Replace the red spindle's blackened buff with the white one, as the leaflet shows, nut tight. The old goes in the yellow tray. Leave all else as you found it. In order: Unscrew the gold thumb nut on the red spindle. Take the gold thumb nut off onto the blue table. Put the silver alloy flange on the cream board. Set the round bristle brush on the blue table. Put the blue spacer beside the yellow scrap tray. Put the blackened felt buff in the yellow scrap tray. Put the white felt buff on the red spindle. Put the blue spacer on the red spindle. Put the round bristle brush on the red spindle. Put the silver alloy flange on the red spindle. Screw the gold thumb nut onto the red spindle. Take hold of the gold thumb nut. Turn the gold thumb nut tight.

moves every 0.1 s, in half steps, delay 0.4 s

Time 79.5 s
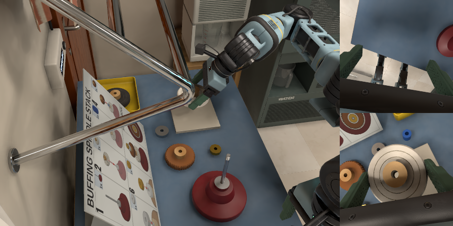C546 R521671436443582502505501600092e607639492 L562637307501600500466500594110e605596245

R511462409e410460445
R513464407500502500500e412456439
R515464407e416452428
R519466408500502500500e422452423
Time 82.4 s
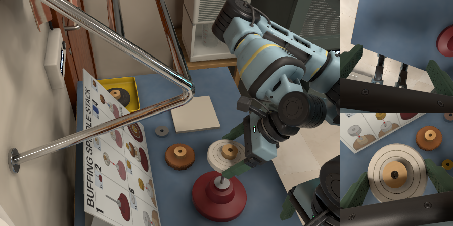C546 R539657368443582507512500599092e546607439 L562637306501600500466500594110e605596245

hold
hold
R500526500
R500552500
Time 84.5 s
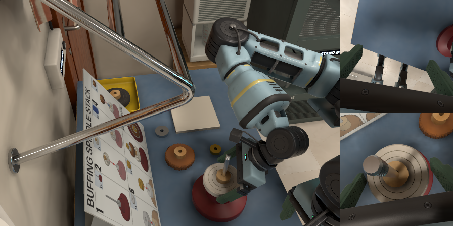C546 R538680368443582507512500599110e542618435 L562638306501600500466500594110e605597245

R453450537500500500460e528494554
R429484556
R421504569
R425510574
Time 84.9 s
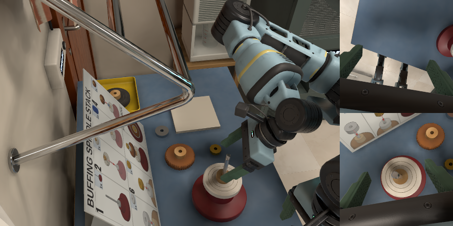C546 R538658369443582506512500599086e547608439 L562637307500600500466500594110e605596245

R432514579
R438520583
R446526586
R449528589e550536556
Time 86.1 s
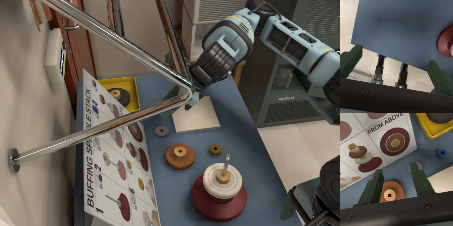C546 R500663416443582506511501599046e572627478 L562637306500600500466500594110e605596245

R493564576
R495574560
R498570532
R499558512
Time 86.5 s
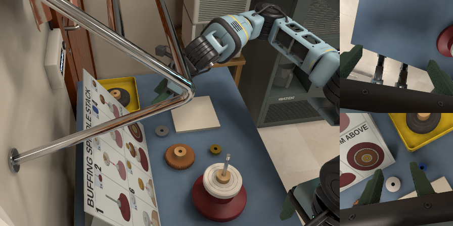C546 R494672436443582506511501599046e583634485 L562637307501600500466500594110e605596245

R500532500
R500512498
hold
hold
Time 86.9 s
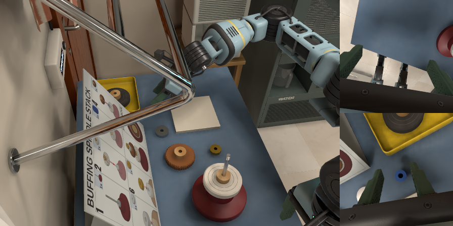C546 R492687449443582506512501599046e589637488 L562637307501600500466500594110e605596245

R500518500
R500536500502500498500
R500542500
R500538500500500500500
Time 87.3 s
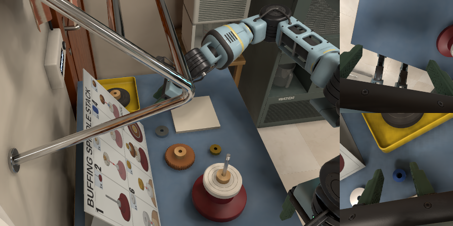C546 R492691449443582506512501599046e589637488 L562637306501600500466500594110e605596245

R502524500
hold
hold
R500498500500500500460
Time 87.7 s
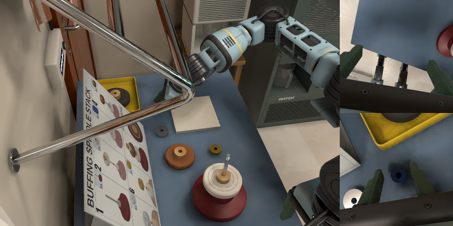C546 R492697449443582507512500599046e588637487 L562637307501600500466500594110e605596245

R498498500500500500460
R498500500500500500461
R500500500
hold
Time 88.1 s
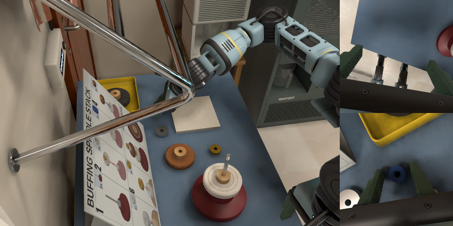C546 R493700449443582507512500599046e587637487 L562637307501600500466500594110e605596245

hold
hold
hold
R500466500
R500432498
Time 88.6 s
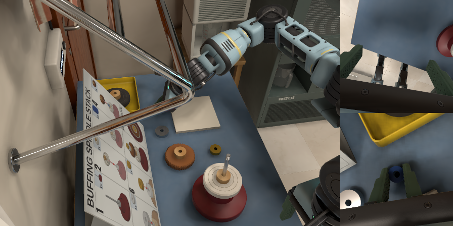C546 R492700449443582507512500599023e587637487 L562637307501600500466500594110e605596245

R508412487
R515408472
R526418449
R536436432
R544448421
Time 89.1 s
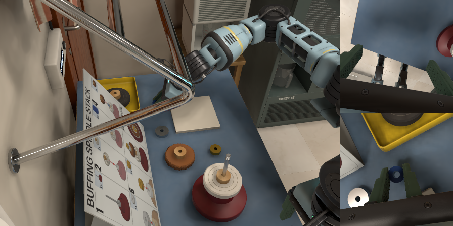C546 R493691449443582507512500599023e588637487 L562637307501600500466500594110e605596245

R546454415
R546458413
R546458415e454474477 Le500500500
R544458415e451464470
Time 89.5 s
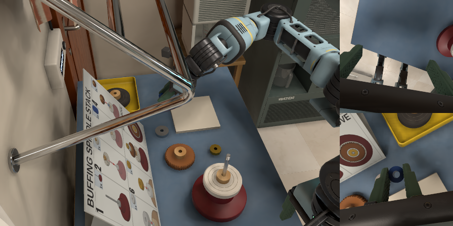C546 R498676439443582507512500599023e588635487 L562637307501600500466500594110e605596245

R546454413
R548458413500500500500
R546458413
R544458415
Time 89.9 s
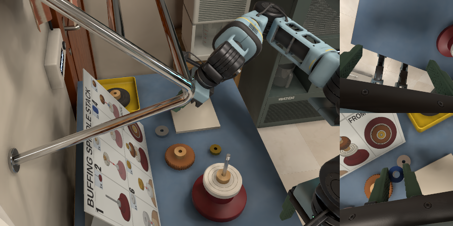C546 R510665419443582507512500599023e580632483 L562637307501600500466500594110e605596245

R546458415e444440431
R546462413e448436426
R547468411
R547480411
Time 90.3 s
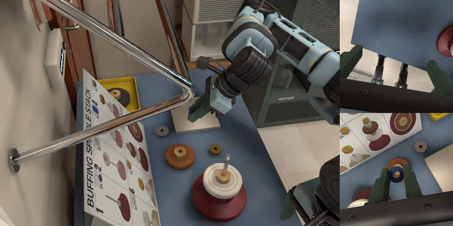C546 R520655400443582507512500599023e568623474 L562637307501600500466500594110e605596245

R544490417
R535500438e474468429
R525506459e485480452
R513516477e489496473
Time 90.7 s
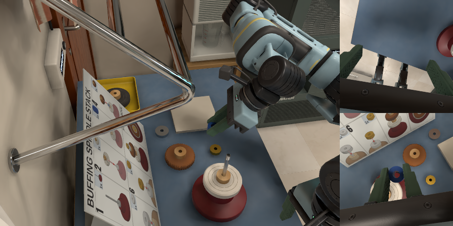C546 R530648384443582507512500599023e556610457 L562638307501600500466500594110e605596245

R505522489498500500500e492506485
R502516496e496504496
hold
R500500500
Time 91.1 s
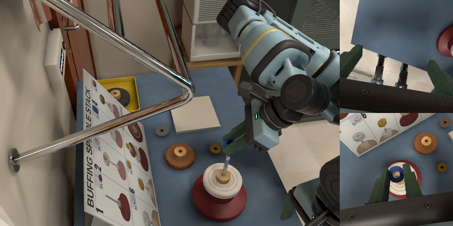C546 R538648369443582507512499599023e549603441 L562638306501600500466500594110e605596245

hold
R500502500
R500508500
R500514500
R498524500
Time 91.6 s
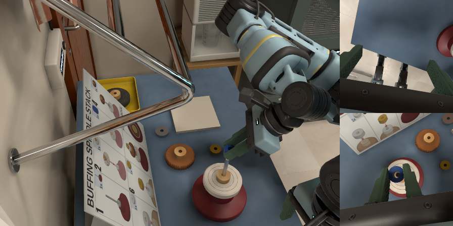C546 R539651368443582507512500599023e548603439 L562637307501600500466500594110e605596245

R498530500
R500522498
R502508498
R502502500
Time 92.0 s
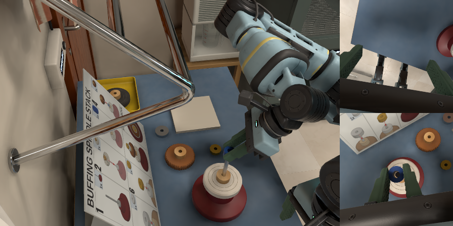C546 R539653368443582507512500599023e548604439 L562637307501600500466500594110e605596245

R500502502
hold
R498504500
hold
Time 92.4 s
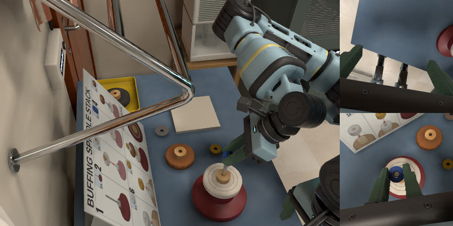C546 R539657368443582507512500599023e547606439 L562637307501600500466500594110e605596245

hold
hold
R500522500
R502546500
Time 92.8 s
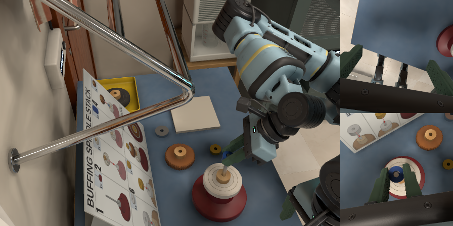C546 R539658368443582507512500599023e547607439 L562637307501600500466500594110e605596245

R500558500e489526489
R500556500e491520489
R502544500e493518491
R502530500500500500523e493520493
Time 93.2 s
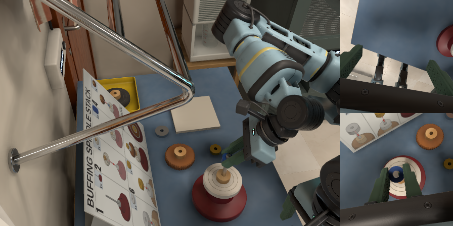C546 R539661368443582507512500599023e546608439 L562637307500600500466500594110e605596245

R500516500e496508496
Re498504500
hold
hold
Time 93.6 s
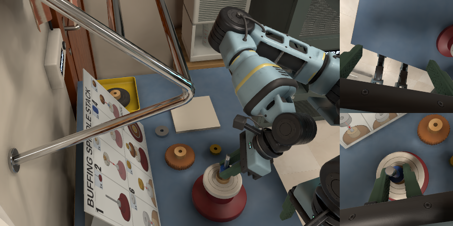C546 R539672368443582507512500599023e544613437 L562638307501600500466500594110e605596245

hold
R500466500
R500428500500500500510
R496406500e522450517
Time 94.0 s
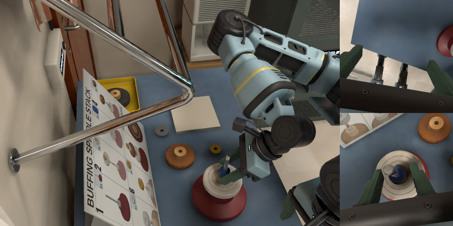C546 R539673368443582507512500599046e543614436 L562637307501600500466500594110e605596245

R483408504500498500500e528452521
R448442512500494500500e522488537
R415486522500490500500
R409522542502488500500
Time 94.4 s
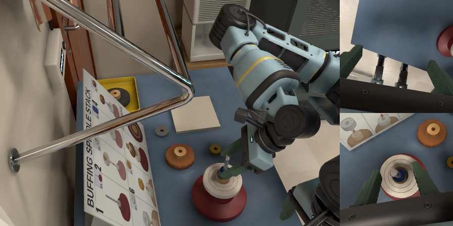C546 R539663368443582507512500599056e545611438 L562637306501600500466500594110e605596245

R421538557502488500500
R438548569500488500500
R451556577500488500500e546554586
R468562581500488502500e557550583
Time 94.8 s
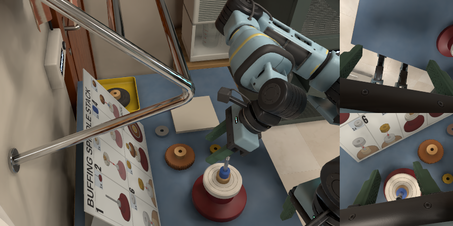C546 R526653371443582504507500600056e549608445 L562637306501600500466500594110e605596245

R485566581500488502500e563552578
R496576568500486500500e563548568
R502586553500488500500
R503578529500490500500
